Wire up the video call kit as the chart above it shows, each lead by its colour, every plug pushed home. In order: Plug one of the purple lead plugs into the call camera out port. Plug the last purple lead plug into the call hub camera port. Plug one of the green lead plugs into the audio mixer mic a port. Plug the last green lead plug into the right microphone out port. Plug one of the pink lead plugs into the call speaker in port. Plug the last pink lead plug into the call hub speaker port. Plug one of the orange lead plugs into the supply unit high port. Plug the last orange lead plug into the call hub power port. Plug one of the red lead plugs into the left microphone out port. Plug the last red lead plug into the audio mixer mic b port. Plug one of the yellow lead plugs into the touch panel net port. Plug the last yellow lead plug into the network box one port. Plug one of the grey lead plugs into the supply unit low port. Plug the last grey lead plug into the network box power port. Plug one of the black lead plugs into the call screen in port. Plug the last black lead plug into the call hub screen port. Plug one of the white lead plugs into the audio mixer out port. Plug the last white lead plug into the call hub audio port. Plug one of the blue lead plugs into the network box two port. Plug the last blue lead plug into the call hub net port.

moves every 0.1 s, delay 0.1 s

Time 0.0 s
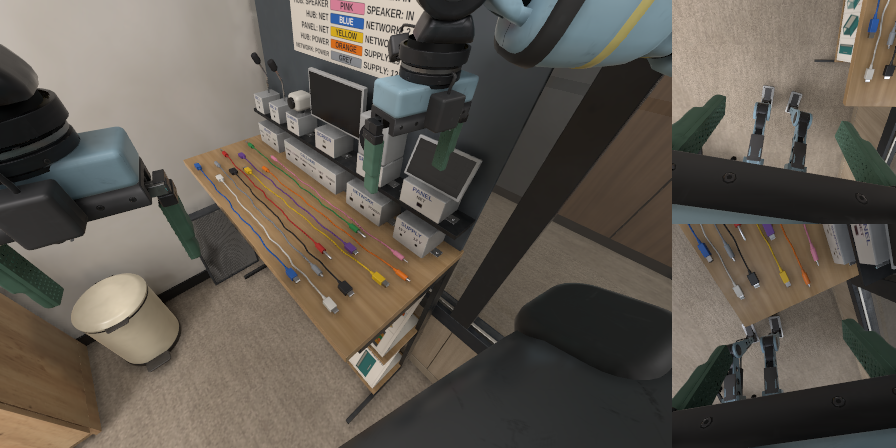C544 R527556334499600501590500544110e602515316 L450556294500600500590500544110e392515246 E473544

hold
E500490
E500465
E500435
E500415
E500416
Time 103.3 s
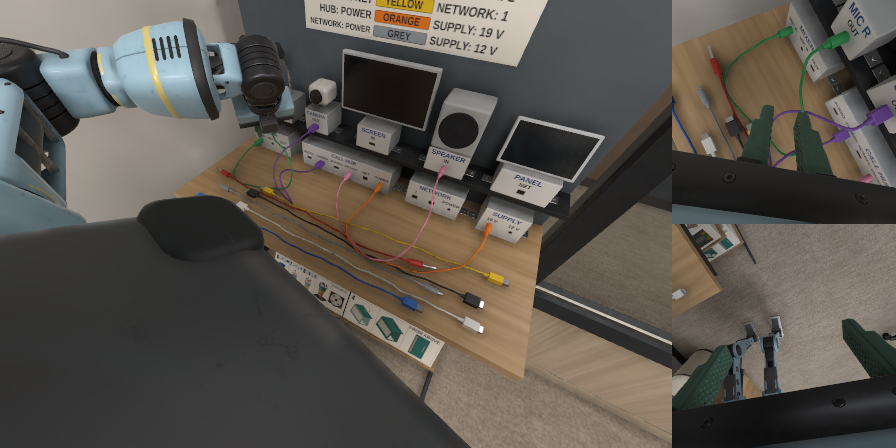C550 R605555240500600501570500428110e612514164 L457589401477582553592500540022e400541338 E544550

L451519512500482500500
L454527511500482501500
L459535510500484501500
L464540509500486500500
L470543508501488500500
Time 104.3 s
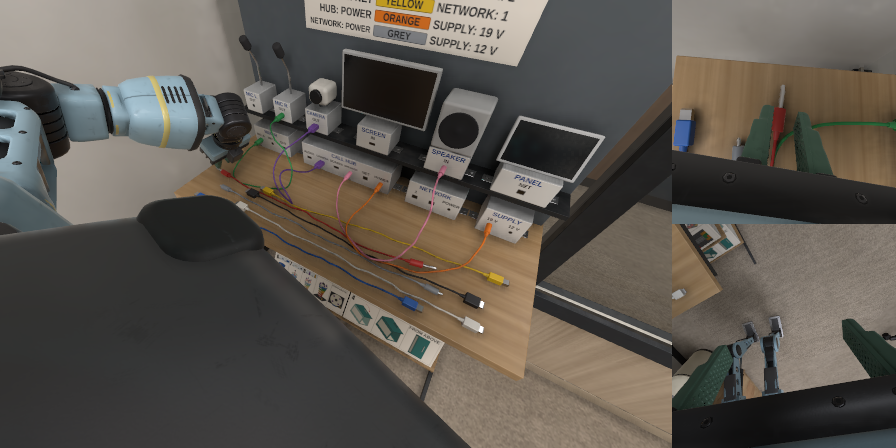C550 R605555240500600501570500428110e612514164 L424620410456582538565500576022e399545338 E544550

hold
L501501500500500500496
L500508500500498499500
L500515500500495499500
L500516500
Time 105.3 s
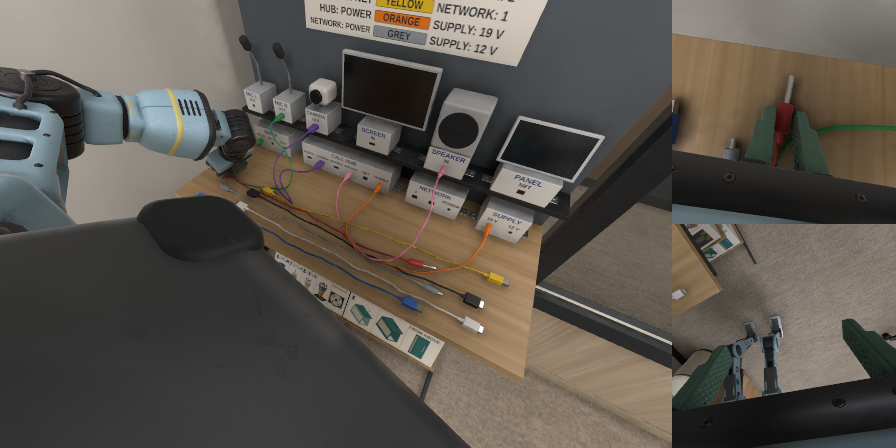C550 R605555240500600501570500428110e612514164 L424628410455582536562499579018e403547340 E544550

hold
L500500500500500500482
hold
hold
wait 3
L499489500
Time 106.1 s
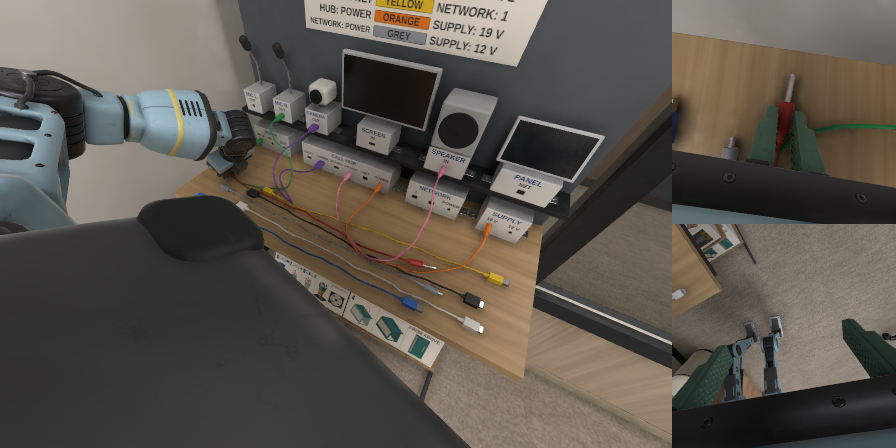C550 R605555240500600501570500428110e612514164 L424628410455582536562499579014e403547340 E544550

L497477501500501500500
L493462505500503500500
L488452508500505500500
L486447509500506500500
L484447510500506500500
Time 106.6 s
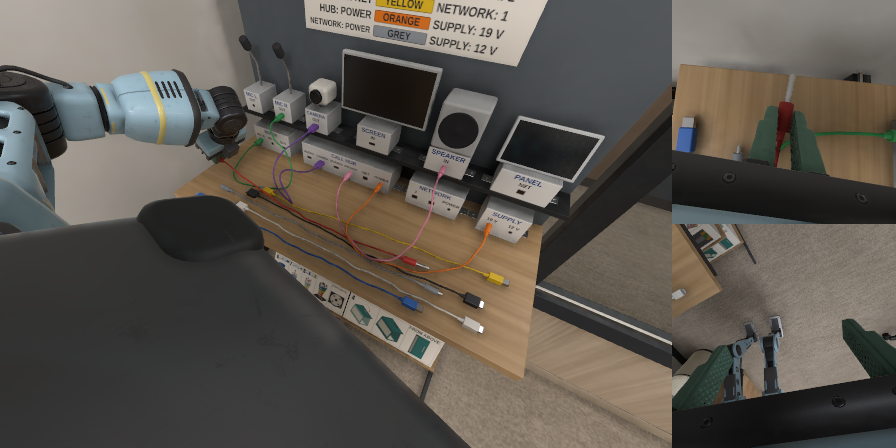C550 R605555240500600501570500428110e612514164 L420610412458582538566499575014e394544334 E544550

L484447511500507500500
L483447511500508500500
L483447511500508501500
L484447510500508501500
L485447509501509500500
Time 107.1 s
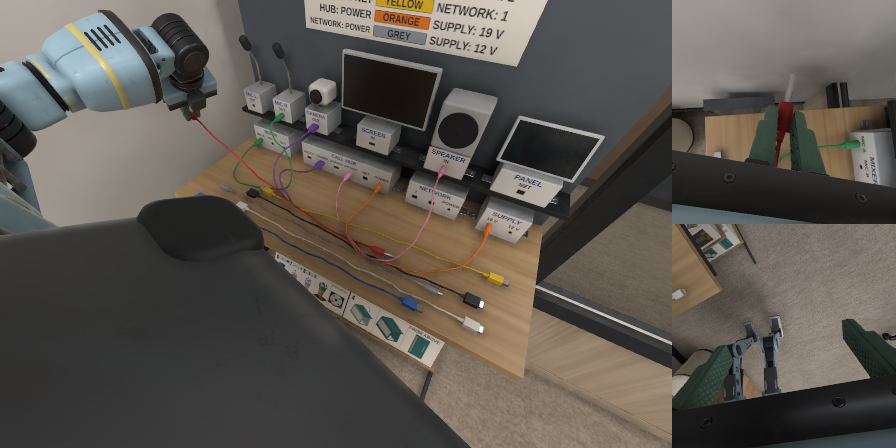C550 R605555240500600501570500428110e612514164 L411579418464582544577499564014e389543330 E544550

L485446509501510500500
L486446508500511501500
L489446506500513501500
L492448505500515500500
L495452503500517500500
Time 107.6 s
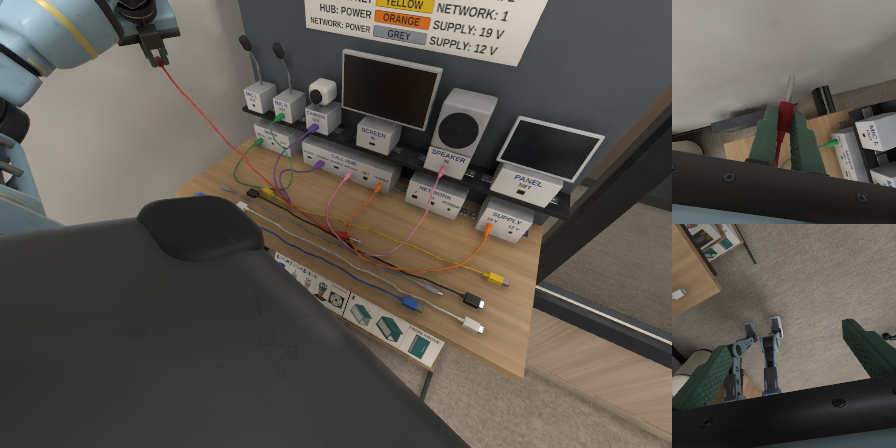C550 R605555240500600501570500428110e612514164 L404553422474582551588499547014e391540331 E544550

L500466503500518500500
L506482503501519501500
L512501505501520501500
L515516506500520500500
L519529508500519499500e493508495
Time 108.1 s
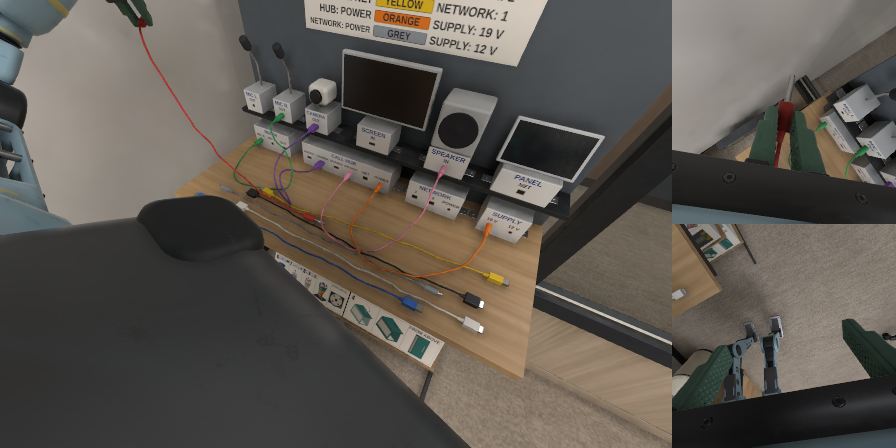C550 R605555240500600501570500428110e612514164 L408543424494582557599500510014e391540331 E544550

Re501502500 L522538509500519499500e494510494
L523545510500519500500e494509495
L525549510500519500500e496506495
L524553508499519500500e498505497
L524552507499518499500e500503499
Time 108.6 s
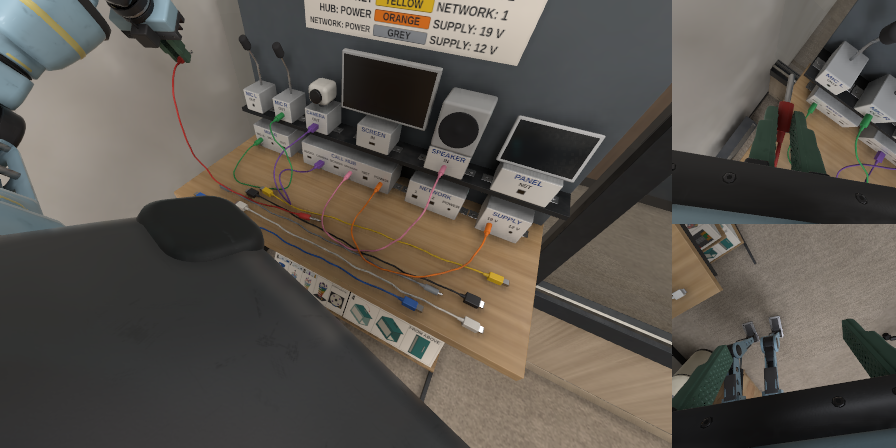C550 R605555240500600501570500428110e612514164 L419564428512582556598500479014e388543329 E544550

L524552506499517499500e503502502
L524552506499516500500
L523549509499514500500
L522544511500512500500
L516531512500508500500
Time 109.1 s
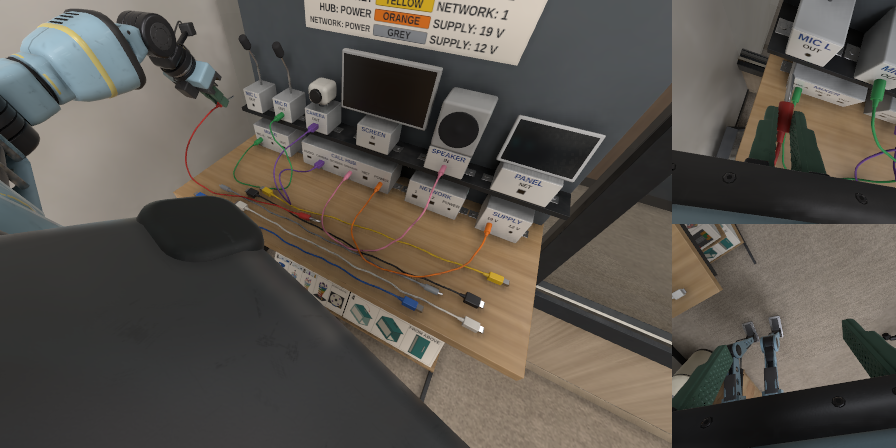C550 R605555240500600501570500428110e612514164 L433593433529583548586499450014e393543334 E544550

L510517511
L505506506
hold
hold
L502499504
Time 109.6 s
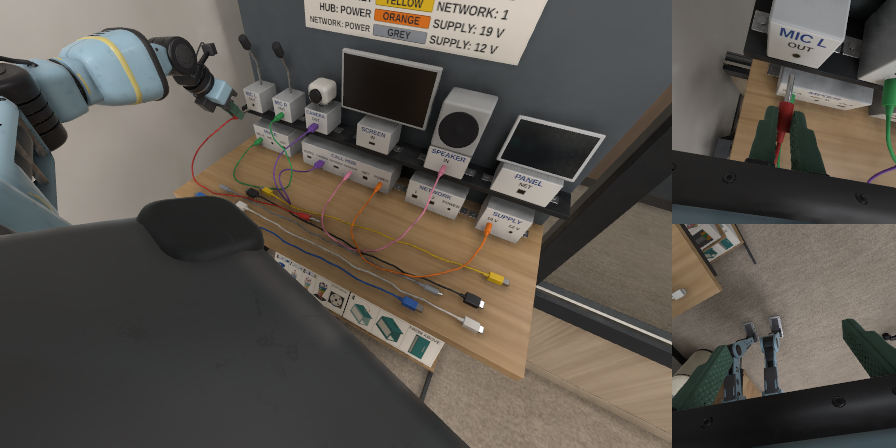C550 R605555240500600501570500428110e612514164 L436597436530583547585499447014e397543337 E544550

L504498508501500500500
L505499509
L504500508
L505500509
L507499510
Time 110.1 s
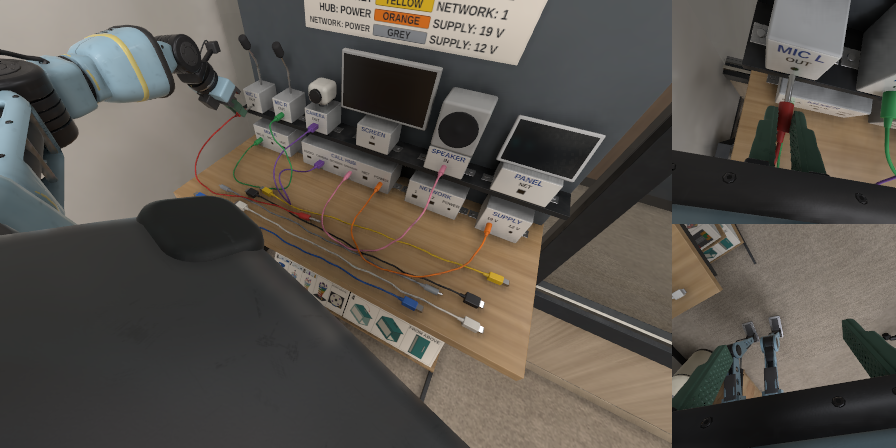C550 R605555240500600501570500428110e612514164 L438597440530582548585500447014e402543340 E544550

L505500507
L503501505
hold
hold
hold
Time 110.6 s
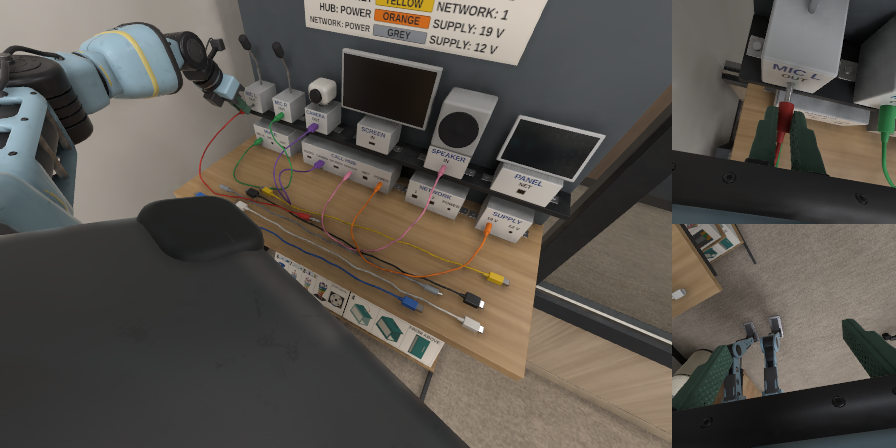C550 R605555240500600501570500428110e612514164 L439597442530582548585500447014e405543342 E544550

L502501503
L504501507
L506501509
L506501510
L506501510501500500500
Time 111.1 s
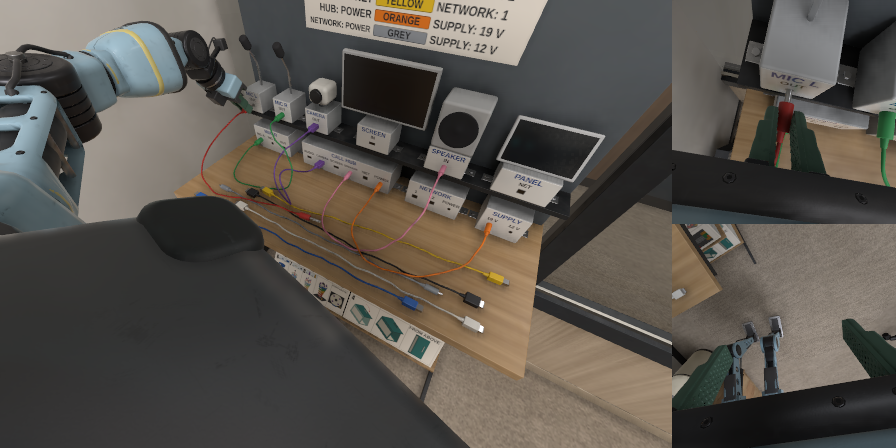C550 R605555240500600501570500428110e612514164 L441597444530583548585500447014e408543344 E544550

L507501512502500499500
L508501513503500499500
L507501511
hold
hold
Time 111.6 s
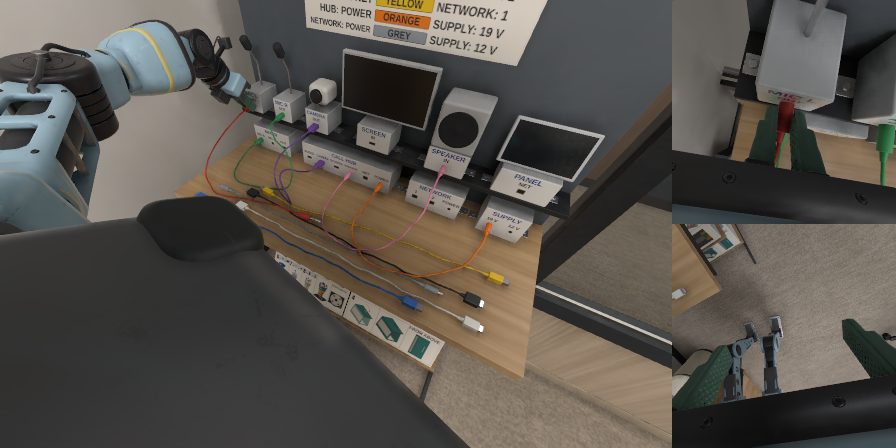C549 R605555240501600501570500428110e612514165 L442597448530582548585500447014e413544347 E544550

hold
L502501503502499499500
L499500498501499500500
L499500497500500500500
hold
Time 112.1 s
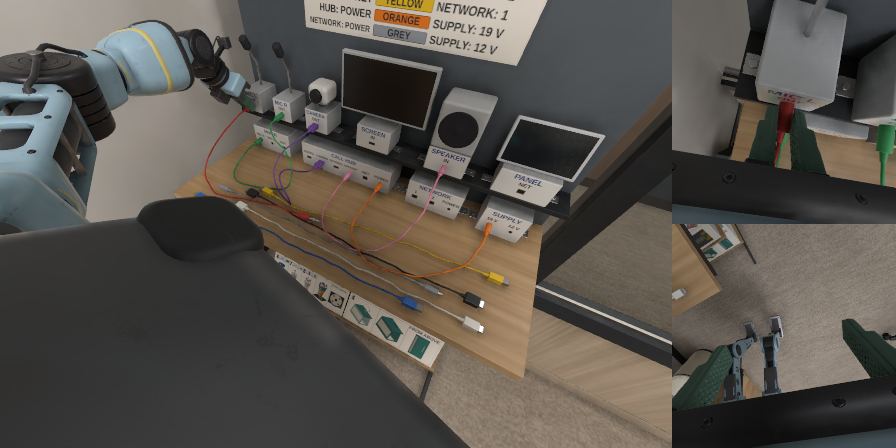C550 R605555240500600501570500428110e612514163 L442597446530582549585500448014e410543344 E544550

hold
L500500498499501500510
L499500498499501500507
hold
hold
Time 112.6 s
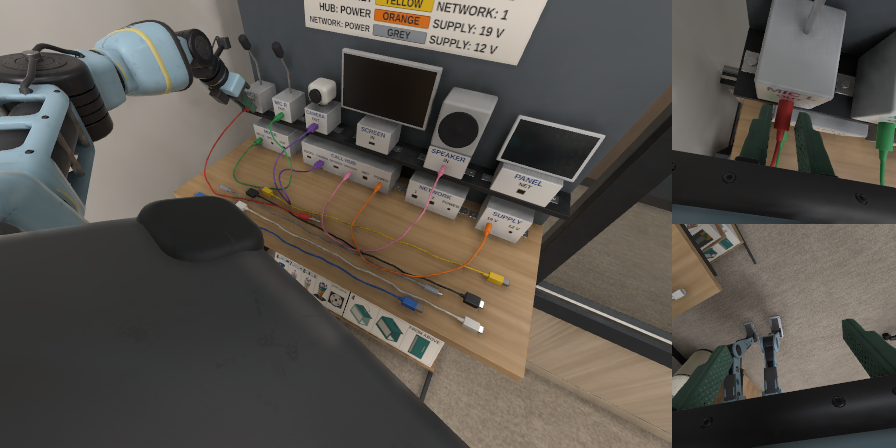C550 R605555240500600501570500428110e612514164 L442597446530582548585500447021e410543345 E544550

L499497497
L496490492
L497484481501504500500
L502482467501511500500
L509484460500516500500
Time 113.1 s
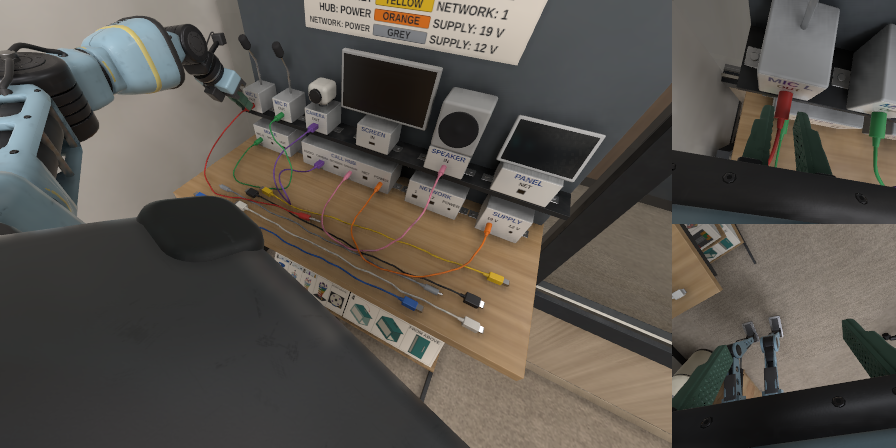C550 R605555240500600501570500428110e612514164 L441592440532582547582500443021e400542339 E544550

L514490460499518500500
L518495464499519499500
L520498467500519499500
L521499468500519500500
L521499469500520500500
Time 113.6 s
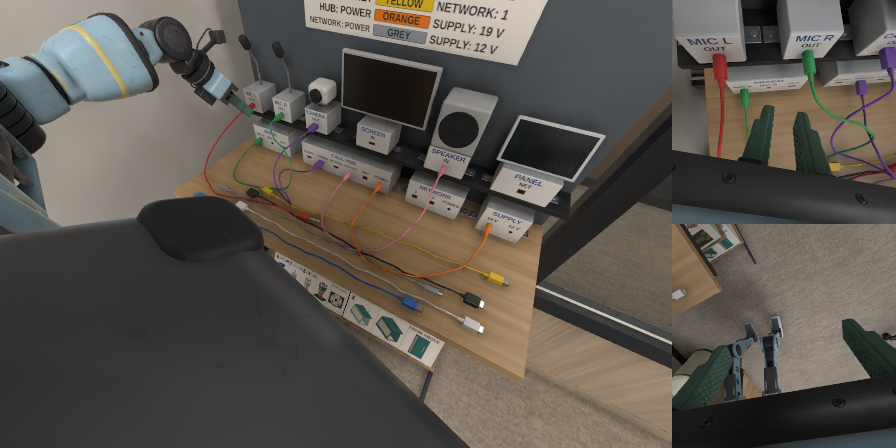C550 R605555240500600501570500428110e612514164 L450588419547582533557501418021e391543331 E544550

L521500470499520499500
L522501471499519499500
L522502471499519500500
L522502471500519500500
L521504470500519499500
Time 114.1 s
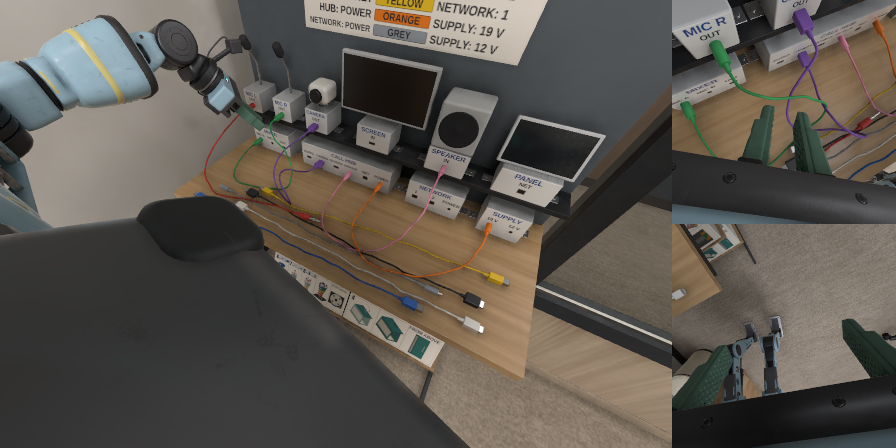C550 R605555240500600501570500428110e612514164 L461588403556582514524501403021e389543330 E544550

L520506469500518499500
L520508469499518500500
L520510469499519500500
L520515469500519500500
L520521468500519499500
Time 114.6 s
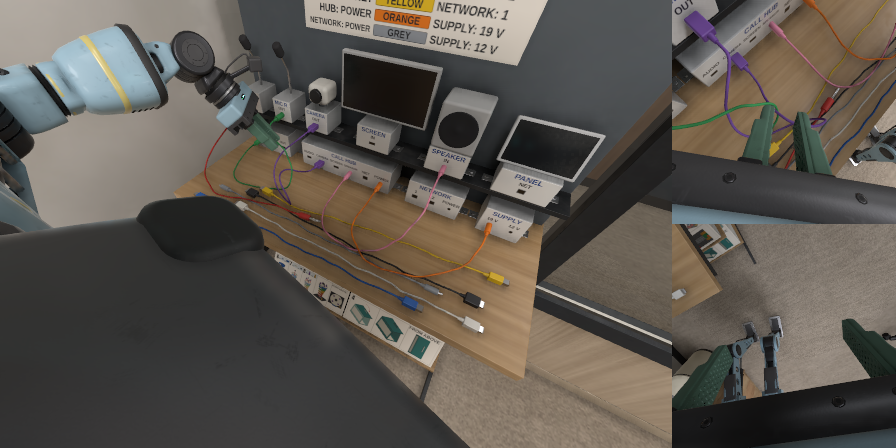C550 R605555240500600501570500428110e612514164 L471593387558582496493500400021e390543331 E544550

L520527468499519499500
L520532468499519500500
L518537470500517500500
L516540473500515499500
L511536481500511499500
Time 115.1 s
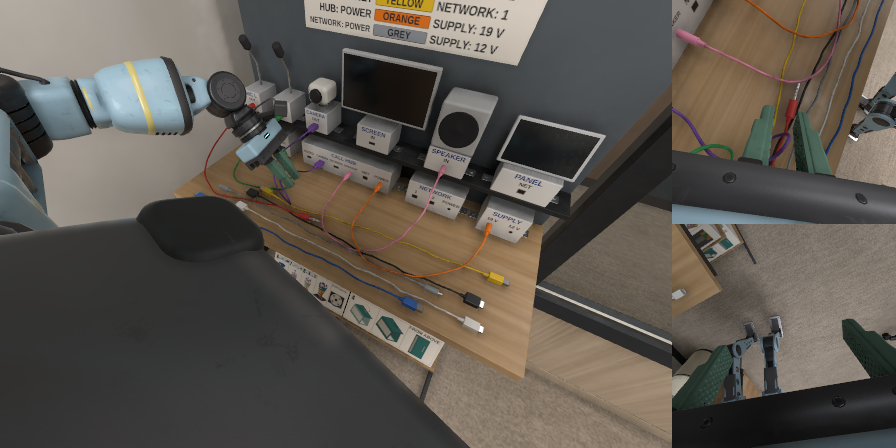C550 R605555240500600501570500428110e612514164 L481609371554581477461500408021e396545335 E544550

L506525490500506500500e510501509
L502514496e505499505
L501505499e502499502
hold
hold
